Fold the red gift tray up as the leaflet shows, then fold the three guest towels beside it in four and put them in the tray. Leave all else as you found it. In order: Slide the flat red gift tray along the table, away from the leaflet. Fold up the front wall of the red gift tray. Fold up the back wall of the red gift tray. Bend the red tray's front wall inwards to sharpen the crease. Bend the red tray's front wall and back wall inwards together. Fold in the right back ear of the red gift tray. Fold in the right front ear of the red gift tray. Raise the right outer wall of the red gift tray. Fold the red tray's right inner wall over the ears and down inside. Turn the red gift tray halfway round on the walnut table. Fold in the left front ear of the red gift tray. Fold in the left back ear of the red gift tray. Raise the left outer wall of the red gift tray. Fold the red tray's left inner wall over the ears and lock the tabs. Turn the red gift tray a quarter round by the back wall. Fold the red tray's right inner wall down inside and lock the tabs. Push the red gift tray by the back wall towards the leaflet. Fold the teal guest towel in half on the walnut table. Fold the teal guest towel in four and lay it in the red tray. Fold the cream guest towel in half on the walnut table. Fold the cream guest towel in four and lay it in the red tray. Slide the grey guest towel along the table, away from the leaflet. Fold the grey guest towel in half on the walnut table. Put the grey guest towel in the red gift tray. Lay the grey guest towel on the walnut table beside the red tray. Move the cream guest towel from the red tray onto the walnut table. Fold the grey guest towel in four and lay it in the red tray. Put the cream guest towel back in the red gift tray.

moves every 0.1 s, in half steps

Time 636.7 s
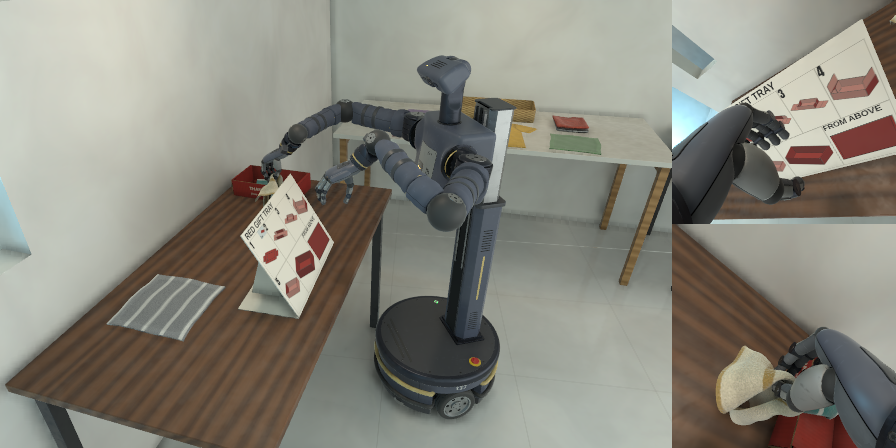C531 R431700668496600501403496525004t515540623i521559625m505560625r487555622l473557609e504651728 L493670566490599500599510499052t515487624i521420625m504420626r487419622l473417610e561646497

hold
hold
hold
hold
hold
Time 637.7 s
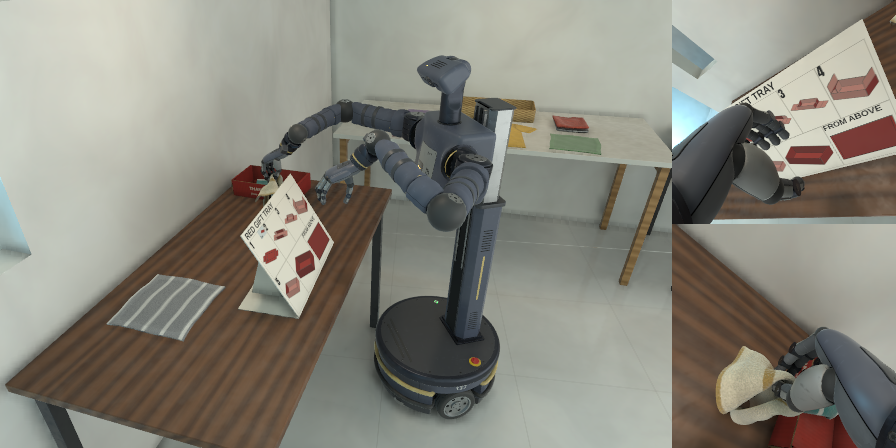C531 R431700668496600501403496525004t515540623i521559625m505560625r487555622l473557609e504651728 L493670566490599500599510499052t515487624i521420625m504420626r487419622l473417610e561646497

hold
hold
R500512500501502501500
R497526500503504503500
R493532498501504504500
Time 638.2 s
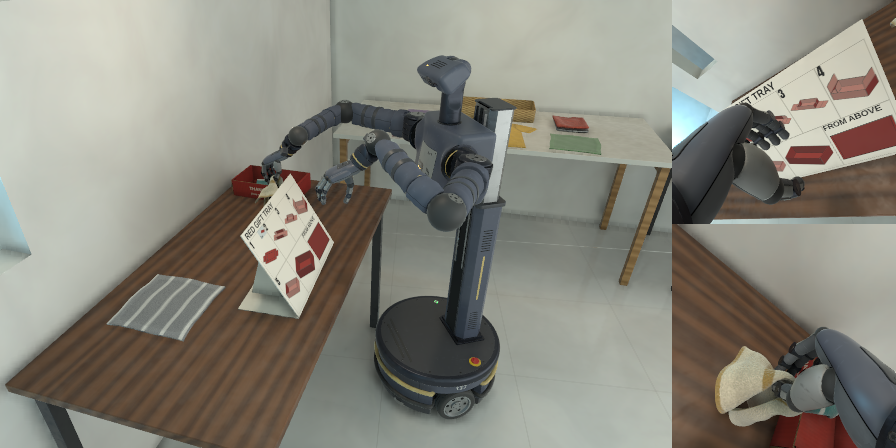C531 R431703668495600502404495526004t515540623i521559625m505560625r487555622l473557609e503652728 L493670566490599500599510499052t515487624i521420625m504420626r487419622l473417610e561646497

R490528498500504506500
R490524501501502507500
R489520502503502509500
R484518504504502510500
R480518505504500510500
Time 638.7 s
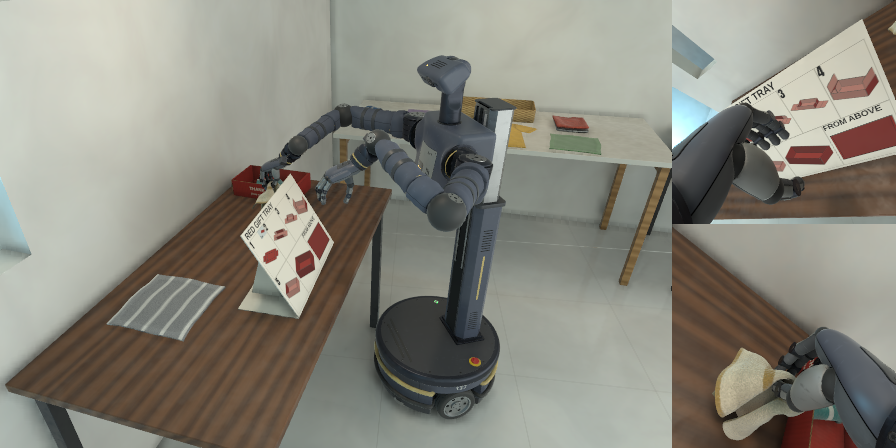C531 R427710669489599504405488529004t515540623i521559625m505560625r487555622l473557609e502655726 L493670566490599500599510499052t515487624i521420625m504420626r487419622l473417610e561646497

R476516506504500510500
R474514508502500511500
R474512505504500513500
R474512508504500513500
R474512508504500510500
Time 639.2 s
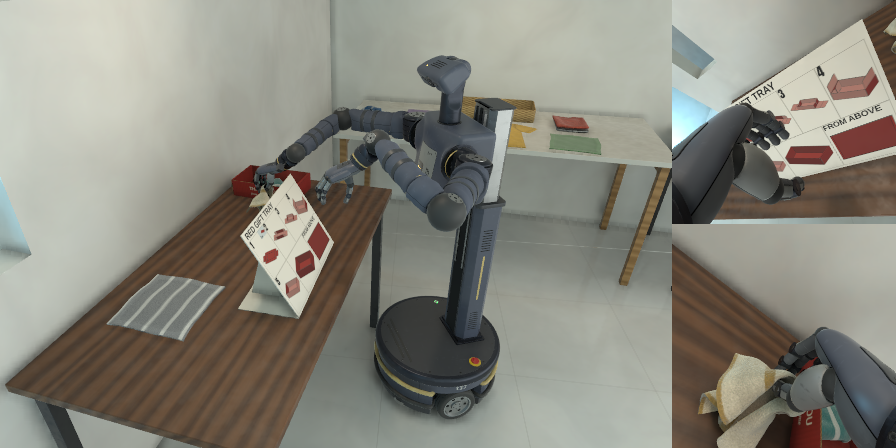C531 R420713670478597507407477528004t515540623i521559625m505560625r487555622l473557609e501658725 L493670566490599500599510499052t515487624i521420625m504420626r487419622l473417610e561646497

R476514509501500507500e493500490
R474512508501500507500e496500493
R476510506501500507500
R479512506503500506500
R481512506501500504500
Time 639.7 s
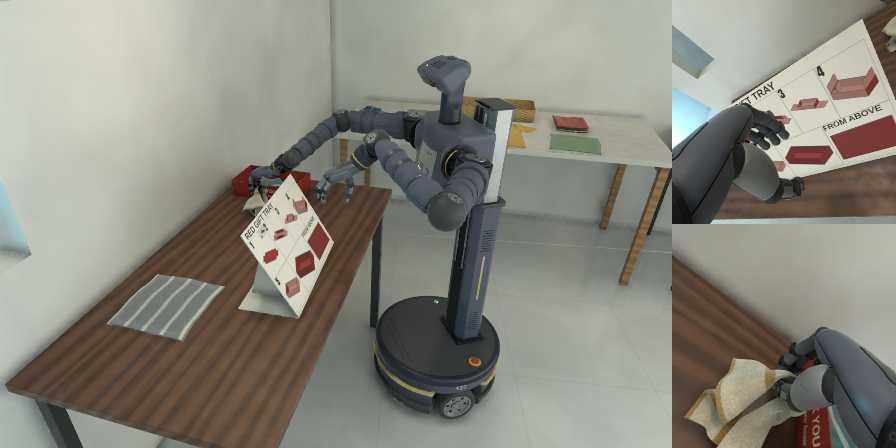C531 R413717672473596509408471527004t515540623i521559625m505560625r487555622l473557609e500660722 L493670566490599500599510499052t515487624i521420625m504420626r487419622l473417610e561646497

R488514505
R494514503
R497516500499500496500
R497518500497500491500
R497520500497500491500
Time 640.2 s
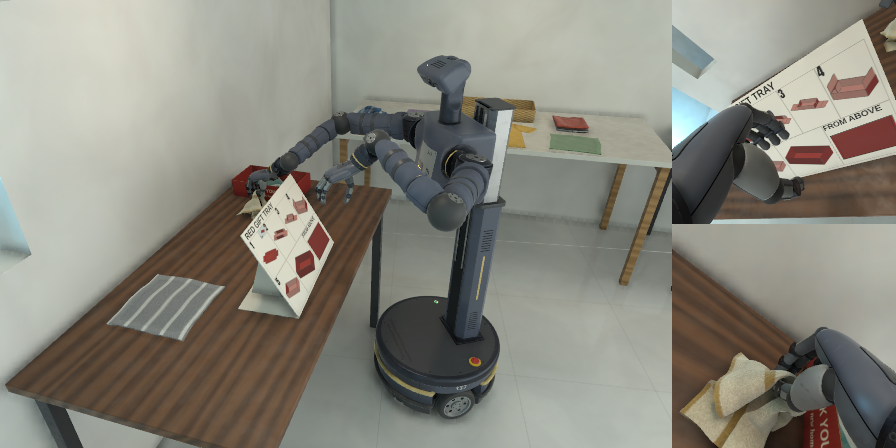C531 R411721673475596508408474528004t515540623i521559625m505560625r487555622l473557609e500661721 L493670566490599500599510499052t515487624i521420625m504420626r487419622l473417610e561646497

R499522501497500491500
hold
R501504501
hold
hold
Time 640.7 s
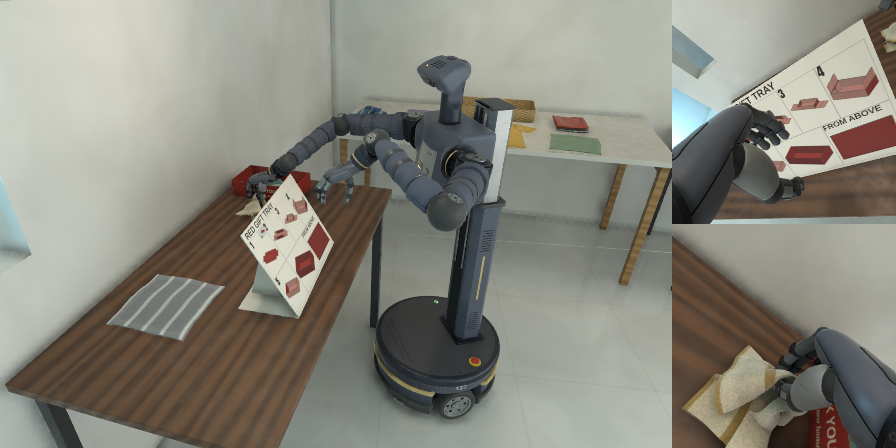C531 R411724673478597507407477528004t515540623i521559625m505560625r487555622l473557609e499662720 L493670566490599500599510499052t515487624i521420625m504420626r487419622l473417610e561646497

R499510501499500496500t501507497i499495498m500497499
R494518503497500491500t502516494i499491497m500495499
R494520503496500490500t503523489i499487495m500493497
R496516501497500491500t503523489
R496516501497500491500t503523489i499486495r500499500
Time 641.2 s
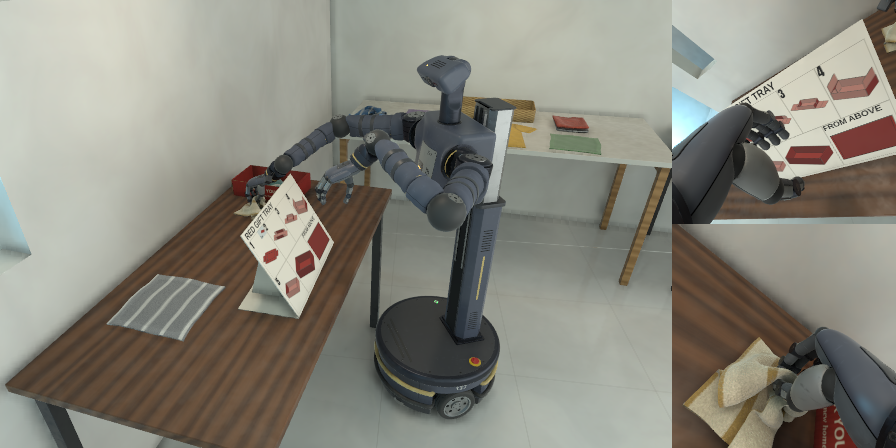C531 R410728673486599505405485528002t515542623i521558625m504559624r487555622l473557609e498664718 L493670566490599500599510499052t515487624i521420625m504420626r487419622l473417610e561646497

R496516501496500490500
R496514501497500491500
R497514503499500493500m500494498l500499500
R499514501499500493500
R499514501497500494500
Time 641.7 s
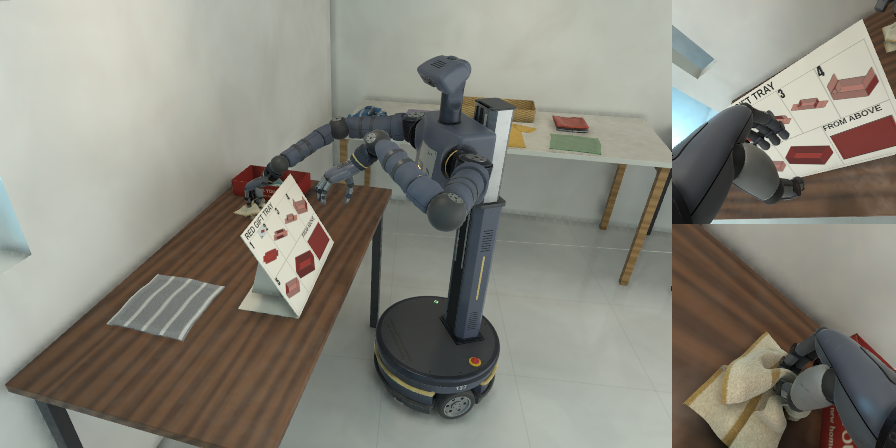C531 R409732674493600502404492528002t515541623i520558625m504558624r487554622l473556609e497665716 L493670566490599500599510499052t515487624i521420625m504420626r487419622l473417610e561646497

R497514503497500494500
R498514504499500493500
R498514504499500493500m500494498
R498516504
R500516503499502496500t502516493i500491497m500496499r500502500l499502500
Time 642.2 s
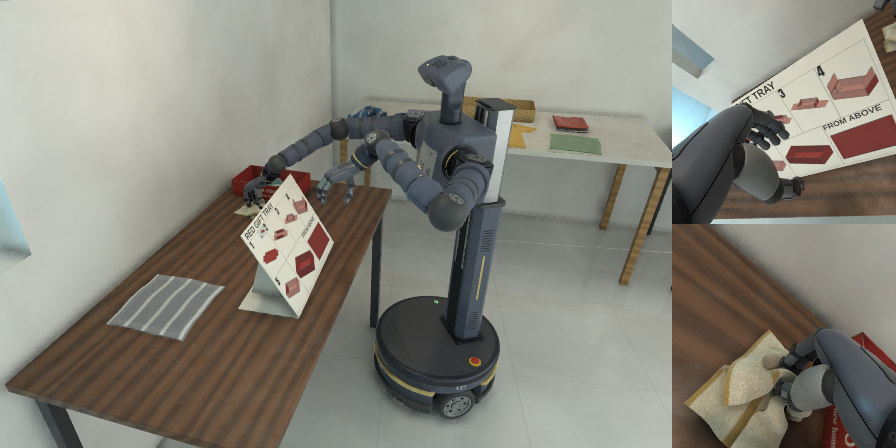C531 R409733674497600501404497528002t515541623i520558625m504558624r487554621l473556609e497665714 L494670566489599500599511499052t515487624i521420625m504420626r487419622l473417610e562646497

Rt501501499i501499499m500501500r500506500l499506500
Rt500491501i501504501m500504501r500509500l499509500
R500514503501500499500t500489502i500505501m500505501r500508500l500507500
Rt500489502i500506501r501506500
Rt500490502i500507502m500505502r501504501
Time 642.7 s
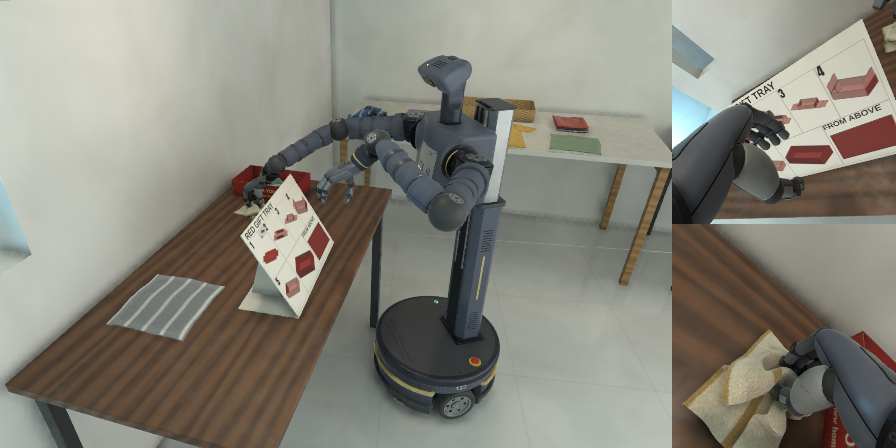C531 R409733674497600501404497529010t515535624i521558624m504561624r488563621l472565609e497666714 L493670566489599500599511499052t515487624i521420625m504420626r487419622l473417610e561646497

Rt500490502i500508502
Rt500488501i500512502m501508501r500506500l500504500
Rt499487501i500513502m501509501
Rt499488501i501513502r500505500
Rt499490501i501512502m500505501
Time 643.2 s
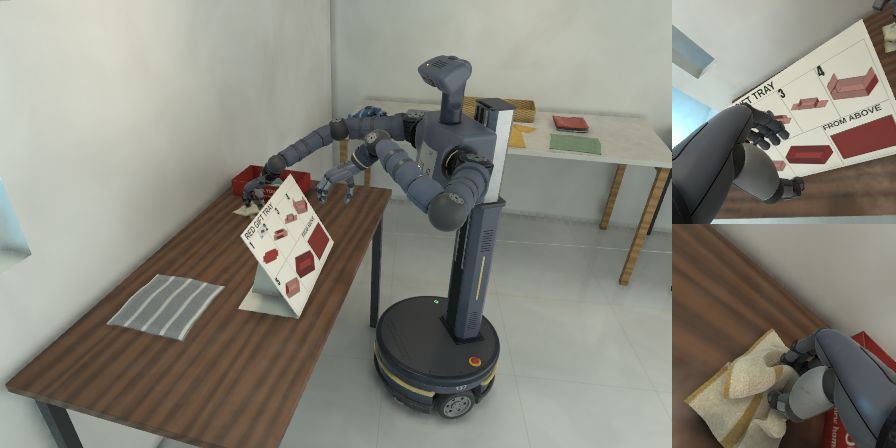C531 R409733674497600501404497529026t515526624i521564625m505569625r488569621l472569609e497666714 L493670566489599500599511499052t515487624i521420625m504420626r487419622l473417610e562646497

Rt499488500i501516501m500507500r500505500l501504500
Ri500516501r499505500
Rt499488499i500517500m499507500r499507500l500506500
Rt499489500i500515500r499507500l500505500
Rt499486500i500514499m499503500r500509500l500507500
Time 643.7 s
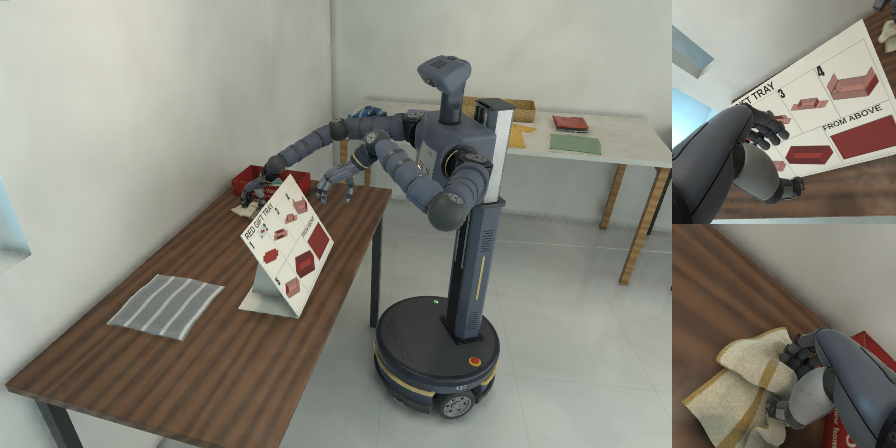C531 R409733674498600501404498529048t515517623i521583625m504578625r487577621l473576609e497666714 L493670566490599500599510499052t515487624i521420625m504420626r487419622l473417610e561646497

Rt499487500r500508500
Rt500485500i500507500m500505500r500510500l500507500
Rt500487500i500497501
Rt501486500i500496501m500507500r500510500l500507500
Ri500495501m500504500
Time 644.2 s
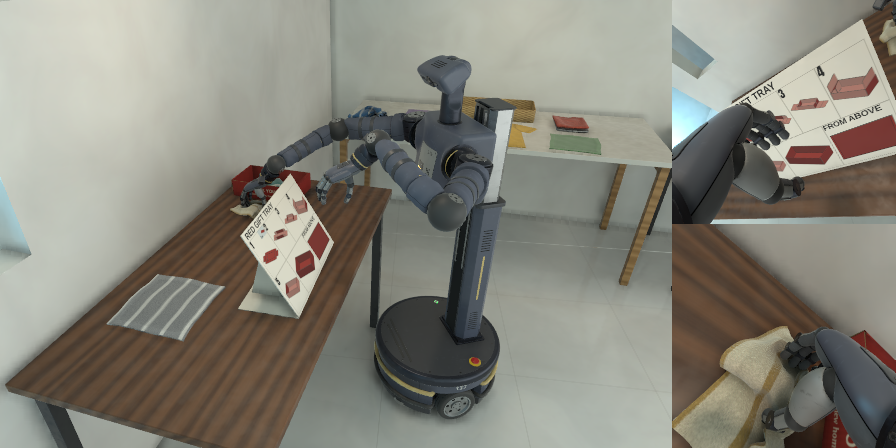C531 R409733674498600501404498529067t514503624i521587625m504585625r487589621l472586609e497666714 L493670566490599500599510499052t515487624i521420625m504420626r487419622l473417610e561646497

Rt501488499i500501500m500505500r501509499l501504500
Rt501491499
Rt501490499i500506500m500506500r500503500l500506498
Rt501493499r500498501
Rt501493499i500506500m500506500r500500501l499507497
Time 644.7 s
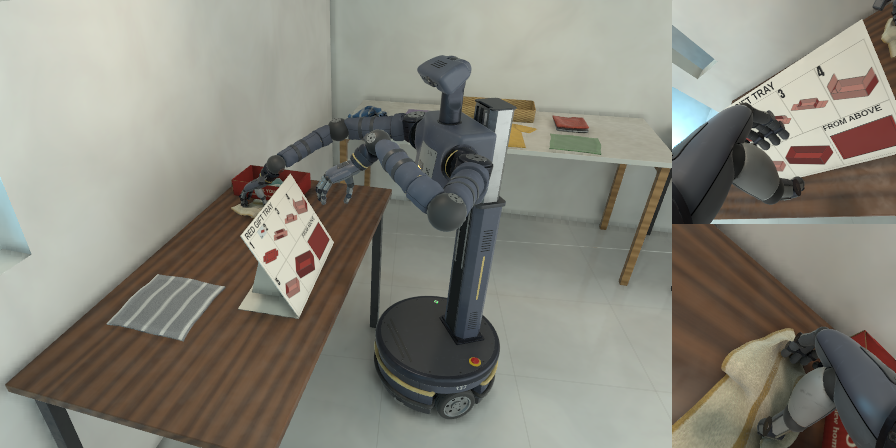C531 R409734674499600501404499529083t515493623i521592626m504591625r488595621l473592608e497666714 L493670566490599500599510499052t515487624i521420625m504420626r487419622l473417610e561646497

Rt501494499i500505500m500505500r500501501
Rt501496500
Rt501498500
Rt501496500i500505500m500505500r500504500l499507497
Rt501497500
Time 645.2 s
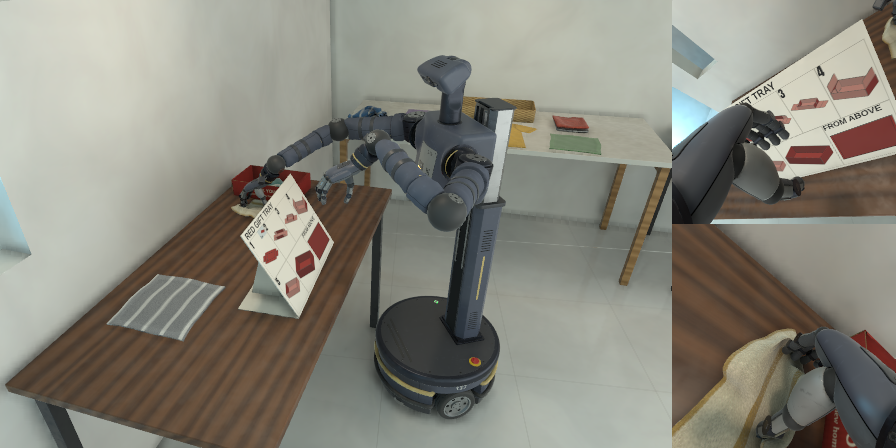C531 R409734674499600501404499529093t515490624i521599626m504598626r488599622l472597606e497666714 L493670566490599500599510499052t515487624i521420625m504420626r487419622l473417610e561646497

hold
Rt501499500
Rt501496499i500504499m501506500r500504500l500503498
Ri500505499
Ri500505498m501506499
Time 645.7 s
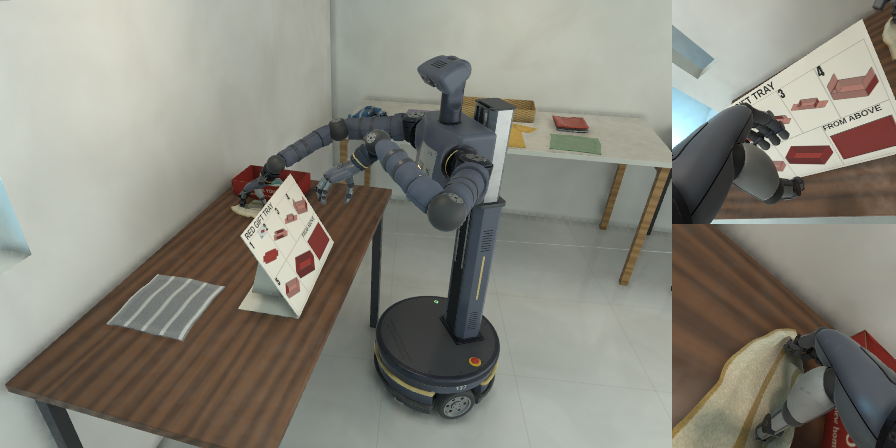C531 R409734674499600501404499529096t515489623i521604625m504603626r488604622l472600605e497666714 L493670566490599500599510499052t515487624i521420625m504420626r487419622l473417610e561646497

Rm500504499
Rt501497499
Ri500502499
Rt501498499
Rt501499499i500502499m499501500
Rt501500500m499500500
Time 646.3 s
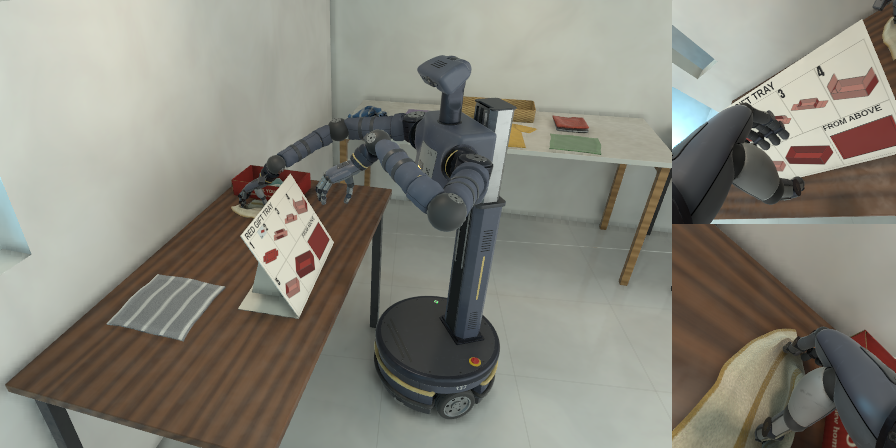C531 R409734674499600501404499529096t515488623i520600626m504605625r488604622l473600605e497666714 L493670566490599500599510499052t515487624i521420625m504420626r487419622l473417610e561646497

Rt501501500
Rt502502501
R501502501t502503501
R501498501t502504501m500499501e501492504
R501492499501500504500e500488506
R501486499t501505501i501503499m500498500r500499500l499502499
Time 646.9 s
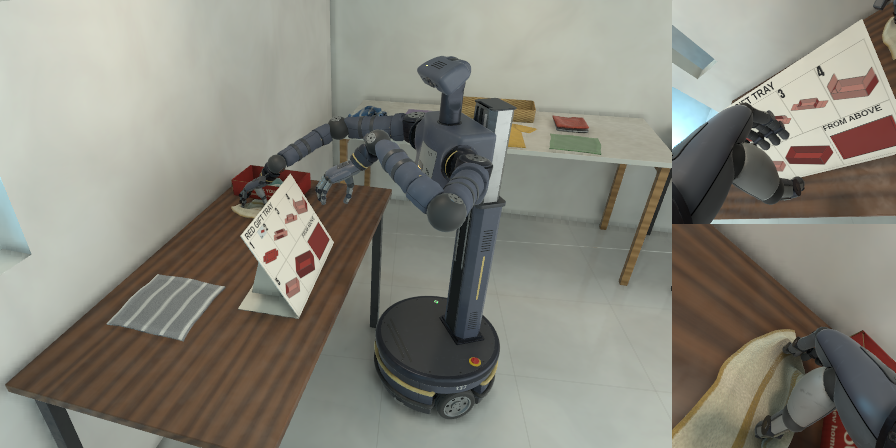C531 R409733674498600501404497529095t516491623i520599626m504604626r488604622l473600605e497664714 L493670566490599500599510499052t515487624i521420625m504420626r487419622l473417610e561646497

R506480500t500505501
R507474502t500505502l500501500
R511470503t499502501i500504499m500497500r500497500
R515464505t499501500m500498500r500499500l500499501
R522458509i500500499m500496500r500496500
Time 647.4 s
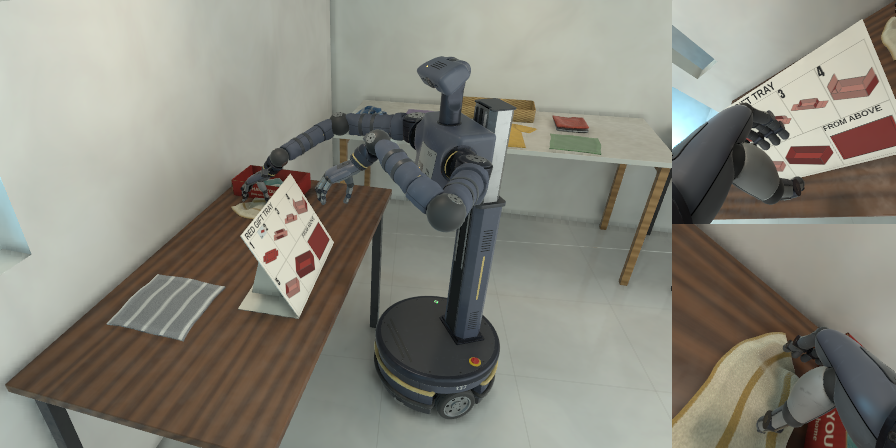C531 R412725675497600501404497529090t516496625i521602626m504601625r488602622l472600605e498661718 L493670566490599500599510499052t515487624i521420625m504420626r487419622l473417610e561646497

R526454514t499501500m500495500r500496500l500497501
R532448514t499502500i500496500r500496500
R535446514i500501500m501500500r500497500
R526460511t500510501i500496501m500499500
R511482506t500499500i500499500l499503499
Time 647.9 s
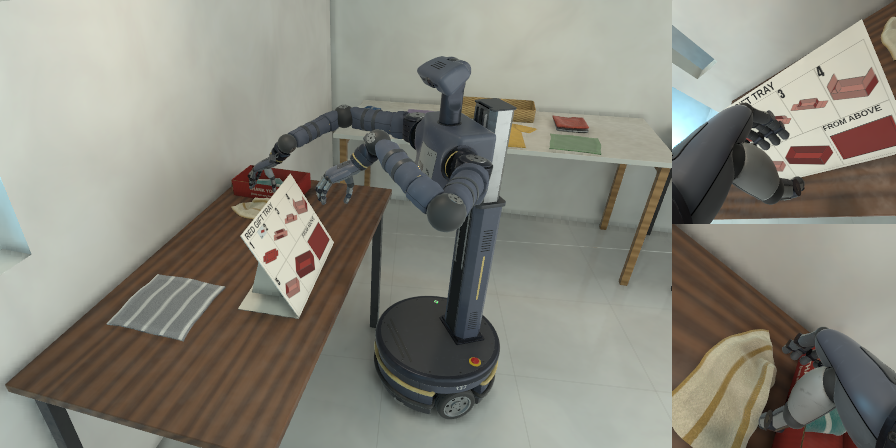C531 R420713678497600501404496529080t515502625i521597626m504597625r488597622l473594607e503656727 L493670566490599500599510499052t515487624i521420625m504420626r487419622l473417610e561646497

Rt500507501i500495501m500497500
Rt500496499i500502499m500499500
Rt500501500i500501500m500499500
Rt500495499i500501499m500501500
R500506497t500499499i500497499m500498500r500498500l500498501
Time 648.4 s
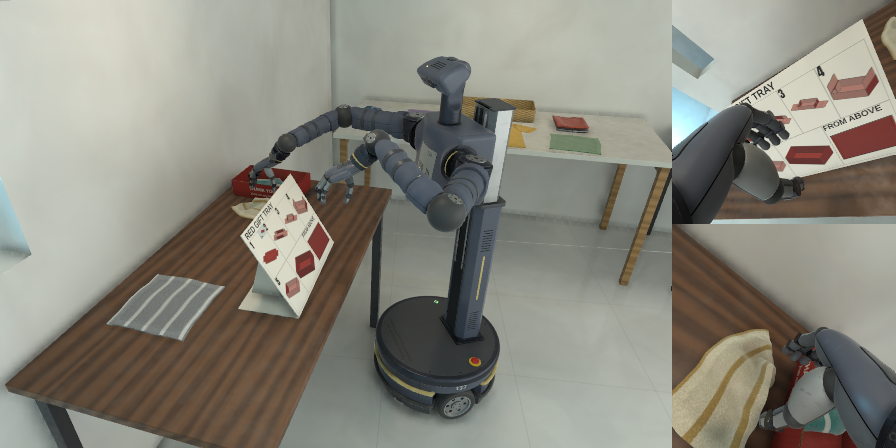C531 R420713678497600501404497529081t515500625i521596626m504595625r488596622l472597606e503656727 L493670566490599500599510499052t515487624i521420625m504420626r487419622l473417610e561646497

R499526490500506500500t500503500i500499500e491500487
R498542483500510500500t500499500m500499500r499500500l500499500e485510475 Le501498499
R496544481500512500500t500503500i500497500m500499500r500497500l500498501e484518474
R498544483499512499500t500511500i500491500m500497500r500495500l500497501 Le501496499
R498540489499512499500t500503500i500497500m500495500r500496500l500498501
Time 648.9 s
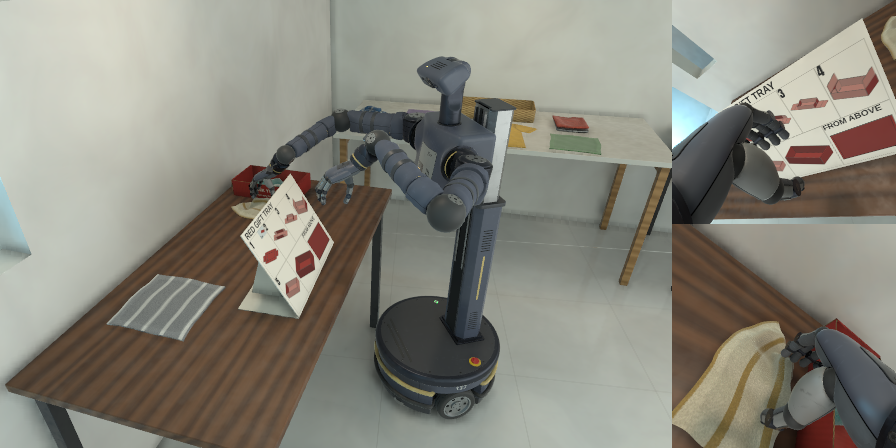C531 R419723674498600501407498538069t515507625i521590626m504592625r488591622l472592608e500659722 L493670566490599500599510499052t515487624i521420625m504420626r487419622l473417610e561647497

R497530491500512500500t500501500i500499500m500499500r500497500
R500530494t500506500i500496500m500496500
R500524494t500498500i500501500m500499500r500498500l500499500
R500522497t501507500i500497500m500496500r500495500l500495501
R500518497t500496500i500501500m499500500r500499500l500501500
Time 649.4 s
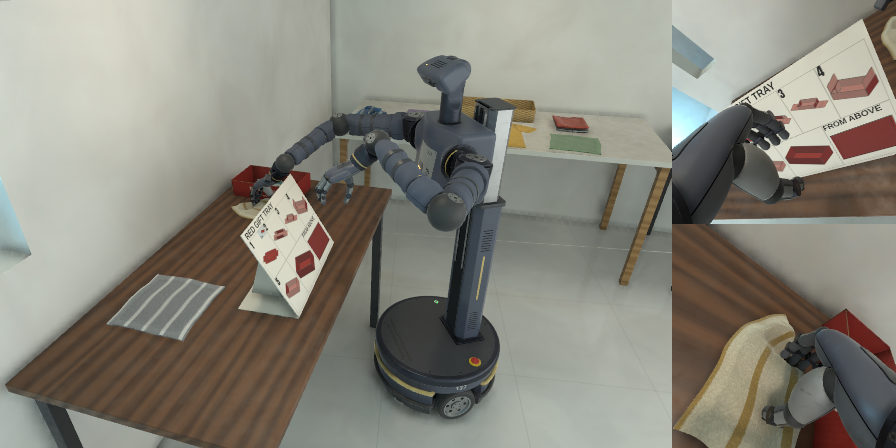C531 R419730673498600501409498542066t515508625i521589626m504588625r488588622l473589609e498662718 L493670566490599500599510499052t515487624i521420625m504420626r487419622l473417610e561646497

R501516499m500501500r500501500l501500500
R501516499m500501500
R500514500l500501500
R500512500t500500499r500496500l499497500
R501512499t501506500i500497500m500498500r500495500l499496500
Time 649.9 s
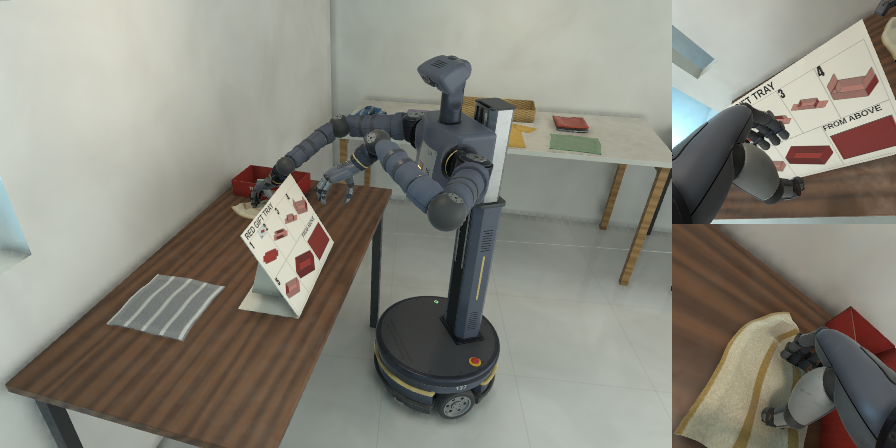C531 R419733673497600501409497542068t515506624i521589626m504589625r487587622l473588609e498663717 L493670566490599500599510499052t515487624i521420625m504420626r487419622l473417610e561646497

R501514499t501512500i500494500m500496500r500495500
R500514500t501511500i500494500m500495500r500496500l500498500
R501514501t501506500r500496500l500497500
Ri500497500m500495501r500494500l500495500
R501514501t500501500r500494500l500495500
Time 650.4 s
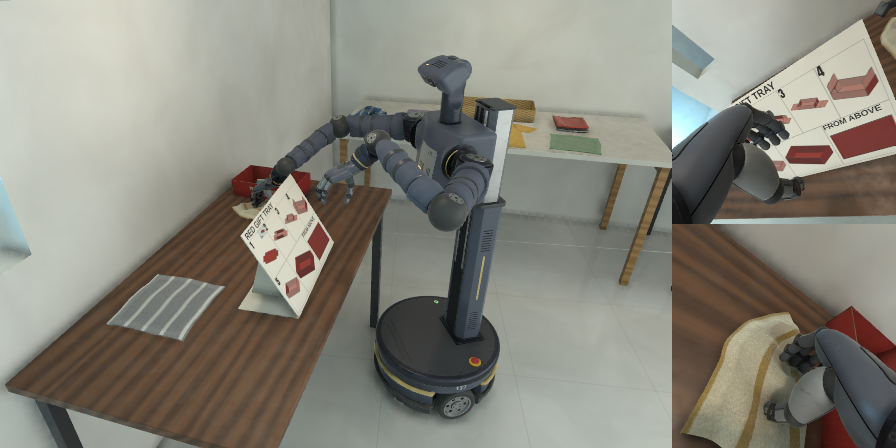C531 R419733672497600501409497542056t515513625i521583626m504585625r487581622l472582609e498664717 L493670566489599500599511499052t515487624i521420625m504420626r487419622l473417610e561646497

hold
Rt500501500l500498500
Rm500498500
Rt500499500i500501500m500499500r500501500l500502501
Rt500497500i500503500m500501501r500505500l500507501
Rt500495500i500504500m500503501r500507500l500508500
Rt500495500r500506500
Rt500494500l500503499
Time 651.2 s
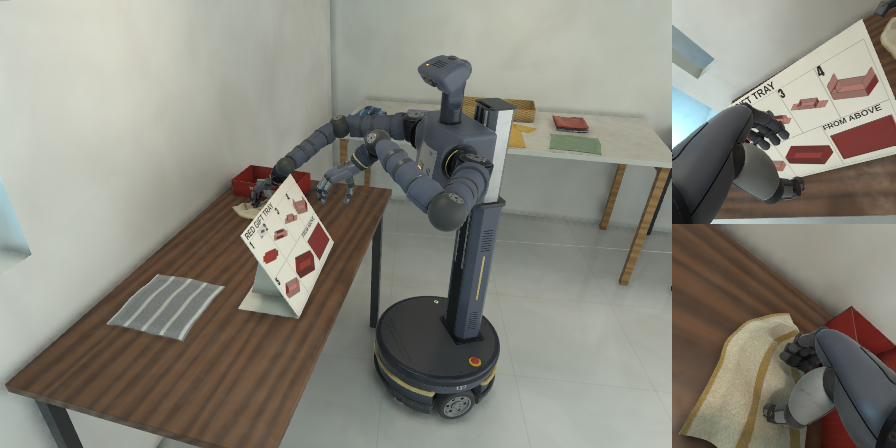C531 R419733672497600501409497542060t515510624i521586626m504584625r487586622l472588609e498664717 L493670566489599500599511499052t515487624i521420625m504420626r487419622l473417610e562646497

Rt500494500m501503501
hold
Rt500499500m500501501r500496500l500496500
Rt501510500i500496500m500498500r500494500l500493500
Rt501520498i500491500m500495500
Rt502529495i500487499m500492499
Rt502527494i500486498m500490499r500495500l500497500
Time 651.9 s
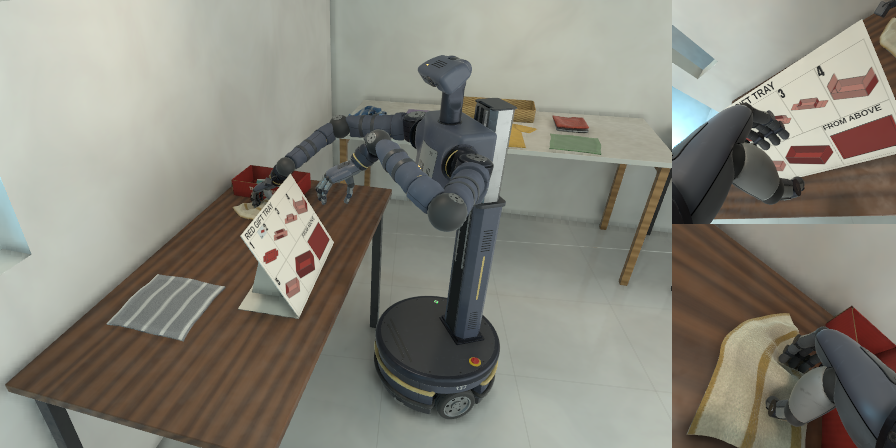C531 R419733672497600501409497542041t515524623i521579626m504581624r487581622l472582609e498664717 L493670566489599500599511499052t515487624i521420625m504420626r487419622l473417610e561646497

Rt501515496i500489498m500490499r500492500l500493500
Rt500505499m500492500r500492500l500493500
Rt500496502i500498500m500496501r500496500l500497500
Rt499487503i500504501m500500501r500501500l500503500
Rt499483503i500506501m500502501r500503499l501505500
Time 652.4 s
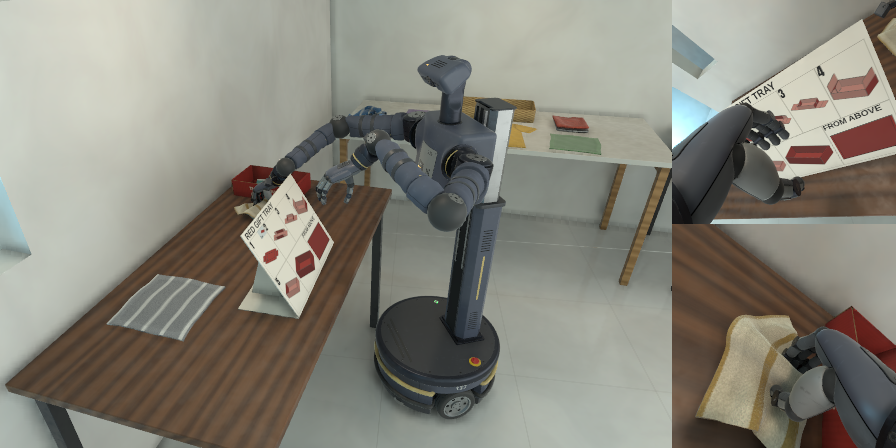C531 R418734673497600502409496542028t516531622i521572625m504575624r487575622l472576609e498664717 L493670566490599500599510499052t515487624i521420625m504420626r487419622l473417610e561646497

Rt499484502i500506501r500503499
Rt499486502i500505501m500502502r500503500
Rt499488501i500504500m500502501r500501500
Rt499490501
Rt500499500i500499500m500501501r500494500l500495500
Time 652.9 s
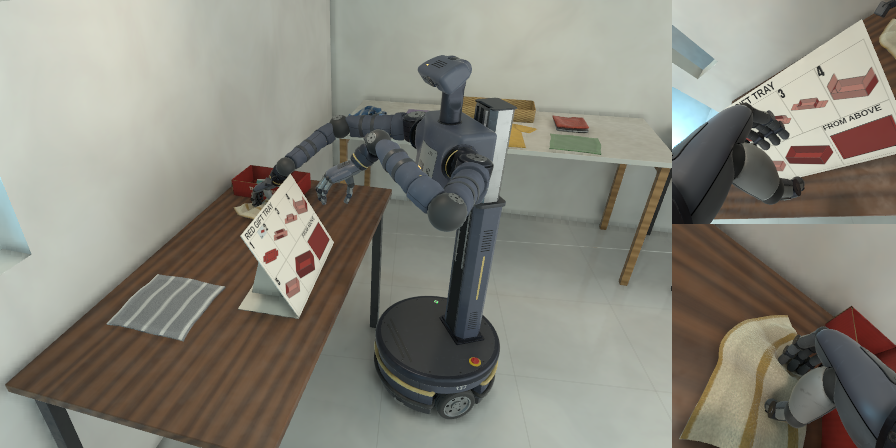C531 R419733672497600501409497542048t515515624i521579625m504576625r487578621l473580609e498664717 L493670566489599500599511499052t515487624i521420625m504420626r487419622l473417610e561646497

Rt501513498i500493499m500498500l500494500
Rt502524495i499487498m500495499
Rt503531492i499485497m501493499
Rt502524493i500487498m501493499r500496500l500498500
Rt501515496m500493500r500496500l500496500
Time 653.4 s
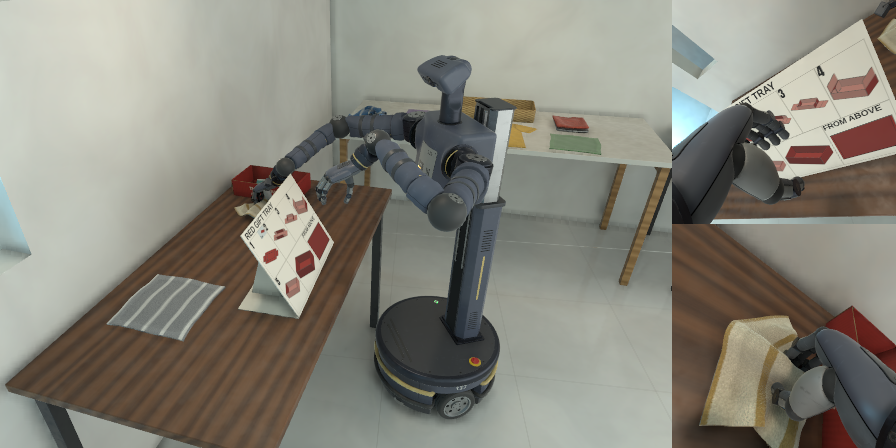C531 R418734673497600502409497542019t517537620i521568624m504573624r487572622l473574609e498664717 L493670566490599500599510499052t515487624i521420625m504420626r487419622l473417610e561646497

Rt500508499i500493499r500495500l500495500
Rt500503500i500495499r500495500l500495500
Rt499500501i500496500m500495500r500494500l500496500
Rt499498501i500498500l500497500
Rt499496501i500499500
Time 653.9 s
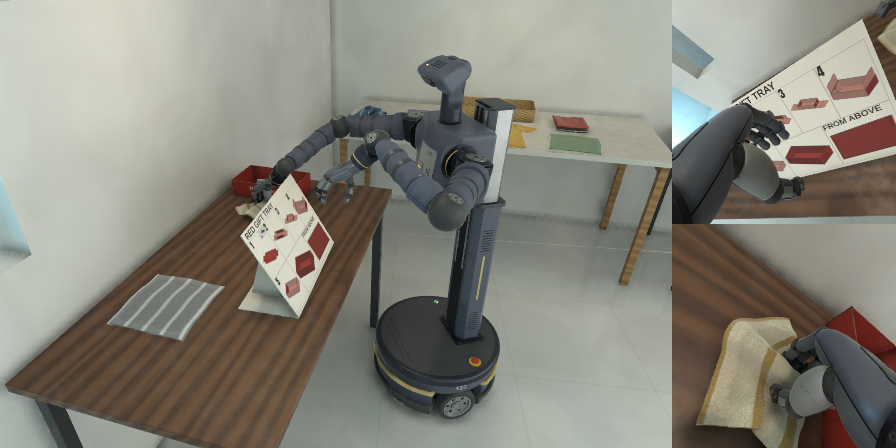C531 R418733673497600502409496542020t517534623i521567625m504570624r487567622l473567609e498664717 L493670566490599500599510499052t515487624i521420625m504420626r487419622l473417610e561646497

Rr501496499l500498500
Rt498497501i500500501m500498501
Rt498497501i500501501
Rt499502500i500499500m501497500
R503510500t499508498i500496498m501496499r500496499
hold
R503508500i500496499m500496500
hold
R503506500
Rl500499500
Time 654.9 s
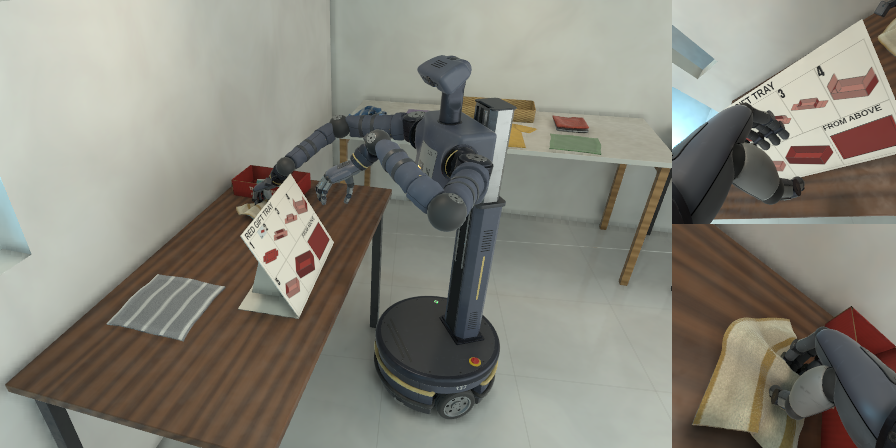C531 R419733672497600502409497542019t517532623i521565624m504568625r487565622l473565609e498664717 L493670566490599500599510499052t515487624i521420625m504420626r487419622l473417610e561646497

R501506501
R501504501t499507498r500497500
Rm500496499
R503504500
R501502501
R500496500
R500490500i499497499
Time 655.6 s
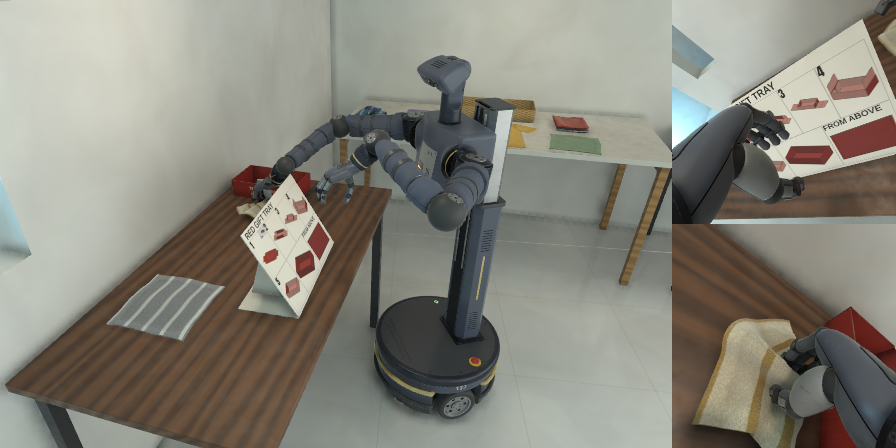C531 R419732672498600501409497542017t517533623i521564624m504567625r487564622l473564609e498663717 L493670566490599500599510499052t515487624i521420625m504420626r487419622l473417610e561646497

R501484501
R501480501
R500476500i500497500
R500472500l500499500
R500468500r500498499
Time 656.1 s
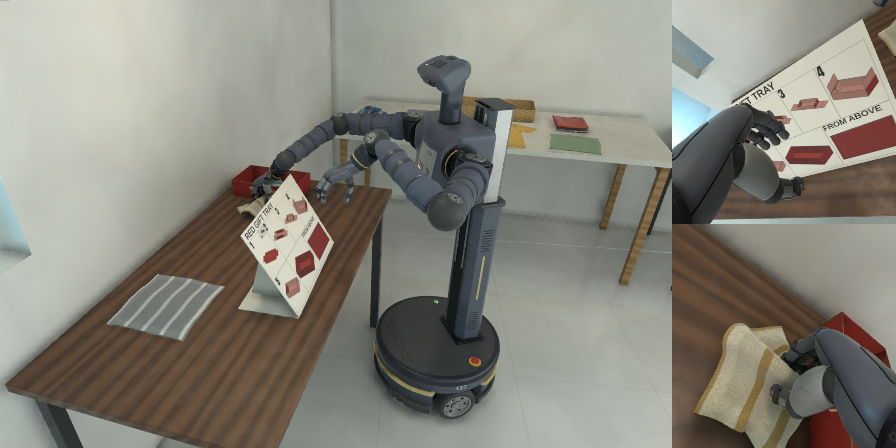C531 R419726673498600501409497542016t516534623i521564625m504566625r487563622l473564609e498661718 L493670566490599500599510499052t515487624i521420625m504420626r487419622l473417610e561646497

R500466500499500499500i500496499m500497499
R499462499499498499500t500507499
R500458500500498497500
R500452500500498497500r501498500l500499500
R500450500499496499500t500507498i500496499m501497500
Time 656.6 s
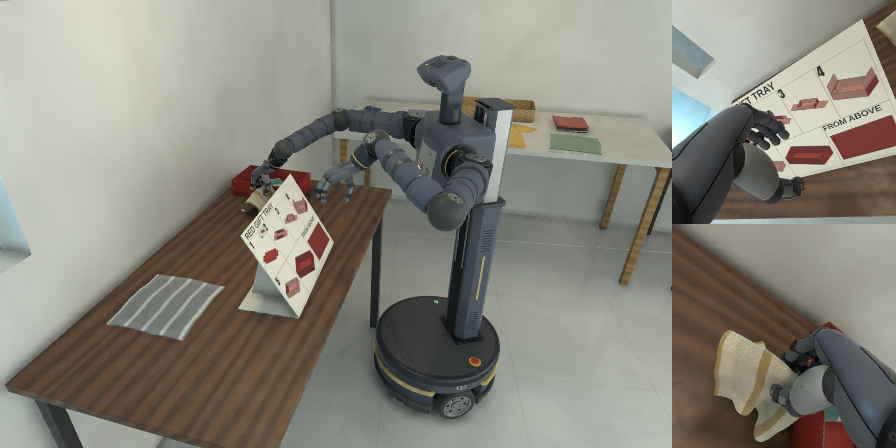C531 R419715672500600501408499540015t516534623i521564625m504565625r487562622l473563609e499657720 L493670566490599500599510499052t515487624i521420625m504420626r487419622l473417610e561646497

R500450500i500495499l500499500e501474507
R500450500500498500500t500507498r500498500l500499500
R501450501501498499500t500508498m500497499
R504452504499496499500m500496499l500499500
R507452507i500495499r500498499
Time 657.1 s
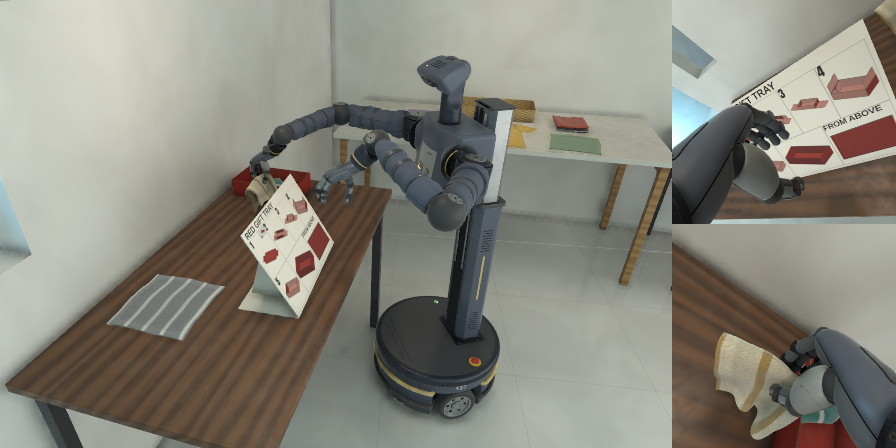C531 R419702673500600500407500537014t516534624i521563625m504564625r487560622l472561609e500651721 L493670566490599500599510499052t515487624i521420625m504420626r487419622l473417610e561646497

R508450512500498500500l500499500
R509450513500498500500t500509497
R511450515500496500500i500495499r500498500l500499500
R508462512
R504484507
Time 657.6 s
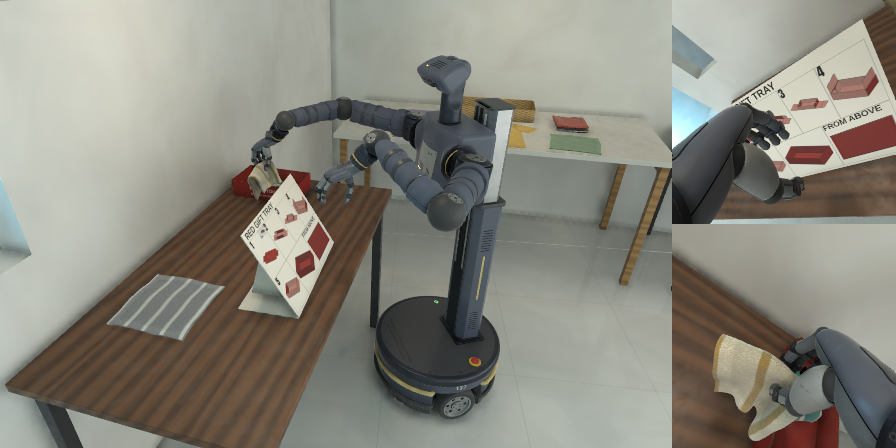C531 R422690676500600500407500535014t517534624i521563625m504564625r487559622l472560609e502647725 L493670566490599500599510499052t515487624i521420625m504420626r487419622l473417610e561646497

Rm500496499
Ri499495498
hold
hold
hold
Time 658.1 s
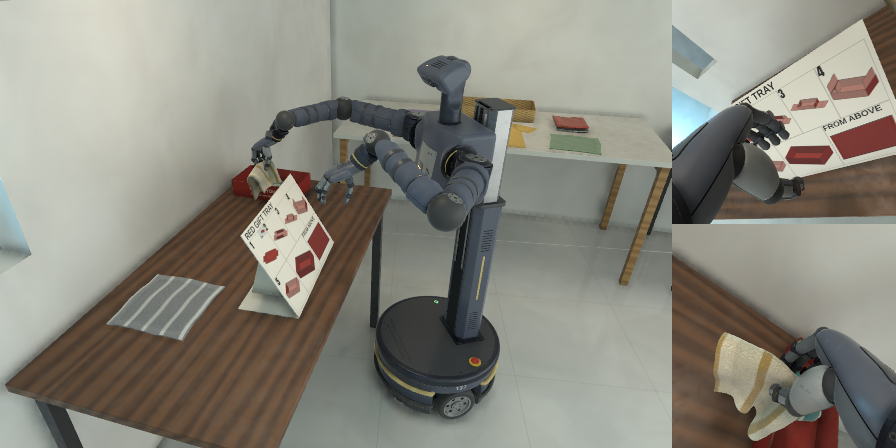C531 R422690676500600500406500535013t517534624i521563625m504563625r487559622l472560609e502647725 L493670566490599500599510499052t515487624i521420625m504420626r487419622l473417610e561646497

hold
hold
hold
hold
hold
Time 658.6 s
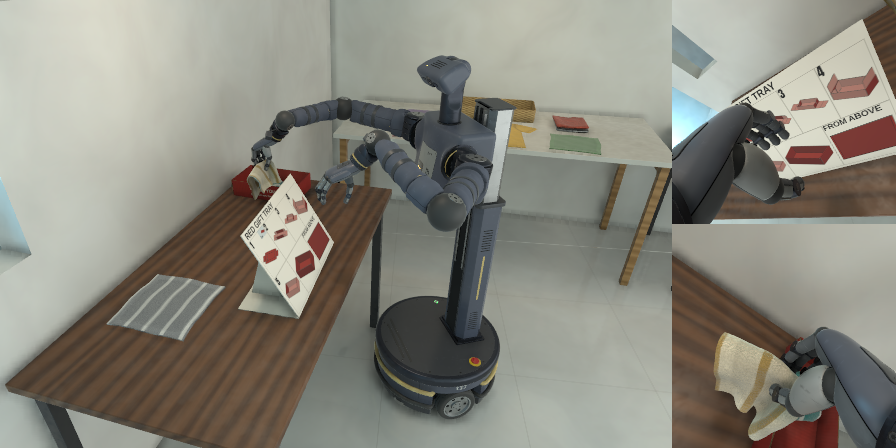C531 R422691676500600500406500535013t517534624i521563625m504563625r487559622l472560609e502647725 L493670566490599500599510499052t515487624i521420625m504420626r487419622l473417610e561646497

R508492509500488500500e512490516
R515486519500476500500
R517482525500470500500
R517484525500468500500
R517488525500468500500
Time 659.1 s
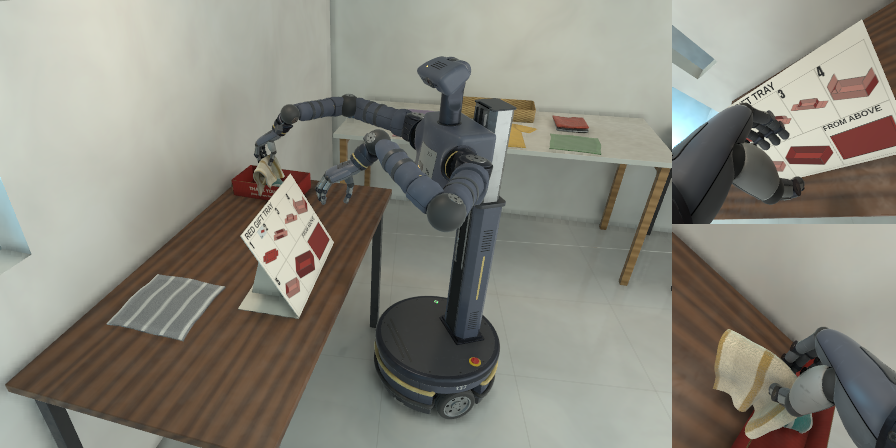C531 R425687681500600500401500513013t518534624i521562625m504563625r487559622l472560609e508646733 L493670566490599500599510499052t515487624i521420625m504420626r487419622l473417610e561646497

R516490526500470500500
R517492528500470500500
R519492529499470499500
R519492529499470499500
R519494529500470500500
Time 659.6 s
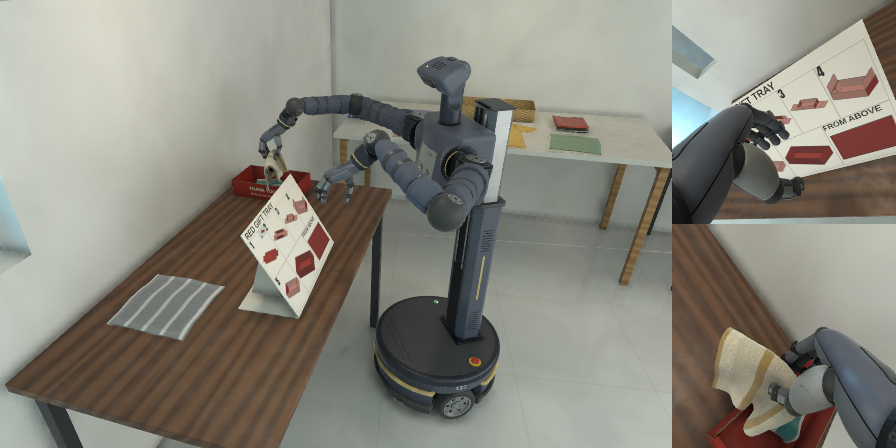C531 R430685689500600500401500485012t519535624i520562625m504562625r487558622l472560609e516648742 L493670566490599500599510499052t515487624i521420625m504420626r487419622l473417610e561646497

R520496530500468500500
R519496532500468500500
R519496535500470500500
R520496536500470500500e528498521
R520498536499470499500
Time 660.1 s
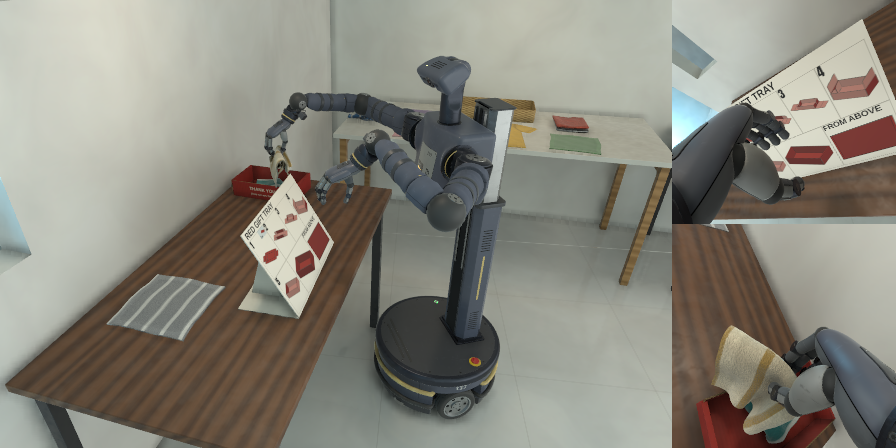C531 R435684698500600500409500458012t519535623i520562625m504562625r487558622l472560609e524649748 L493670566490599500599510499052t515487624i521420625m504420626r487419622l473417610e561646497

R520498533500472500500
R513500520500482500500
R504500507
hold
hold
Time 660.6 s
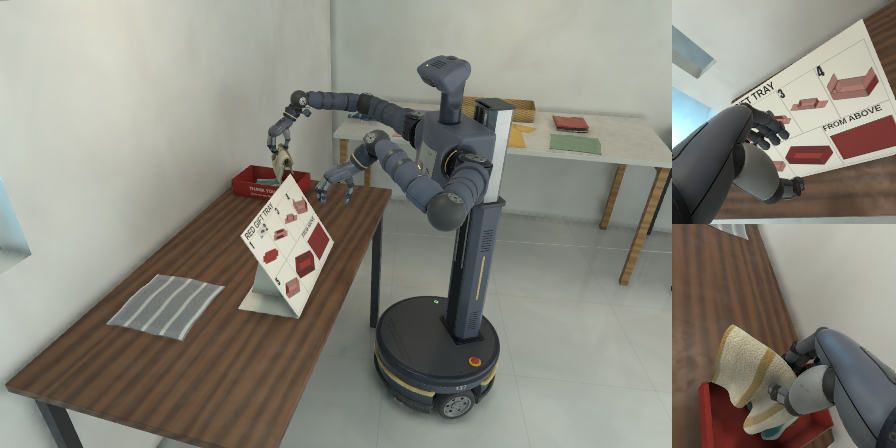C531 R437684702500600500414500448012t519535623i520562625m504562625r487558622l472560609e527650751 L493670566490599500599510499052t515487624i521420625m504420626r487419622l473417610e561646497

hold
hold
hold
hold
hold
